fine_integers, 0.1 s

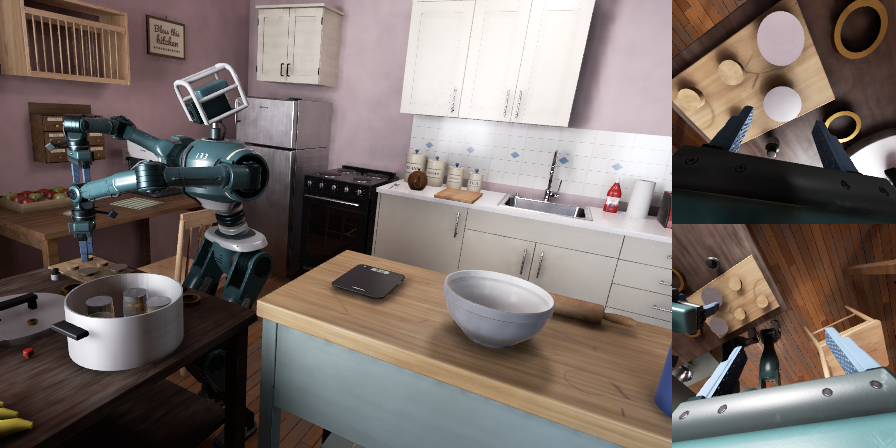R 398 -299 287, -1 0 -100, 0 -100 0, 100. L 462 -90 87, 0 0 -100, 46 89 0, 76. Base. Camera 923 1426 633, -72 -64 -27, -68 73 8
39788,-29905,28665,31394,-9,-194,9971,46174,-8960,8664,-7380,-30510,46,7574,0,0,0

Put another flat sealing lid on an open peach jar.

39814,-29909,28646,31395,-7,-199,9971,46204,-9183,5364,-7386,-30501,32,7574,7,-5,-1
